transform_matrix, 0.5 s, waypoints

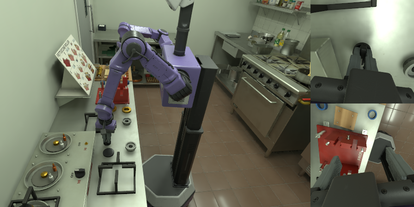R 386 -350 247, 0 0 -100, -87 -50 0, 94. L 412 268 27, 0 0 -100, -99 12 0, 12. Base. Camera 244 1020 771, -8 -83 -55, -100 3 9
right matrix: 0.499 -0.866 0.003 0.386 -0.866 -0.499 0.004 -0.350 -0.002 -0.004 -1.000 0.247; gripper: 0.094
left matrix: -0.125 -0.992 -0.001 0.412 -0.992 0.125 0.001 0.268 -0.001 0.001 -1.000 0.027; gripper: 0.012
base: 0.000 0.000 0.000

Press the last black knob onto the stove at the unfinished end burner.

right matrix: 0.499 -0.866 0.003 0.386 -0.866 -0.499 0.004 -0.350 -0.002 -0.005 -1.000 0.247
left matrix: -0.541 -0.841 -0.006 0.436 -0.841 0.541 -0.002 0.288 0.005 0.004 -1.000 0.091; gripper: 0.000
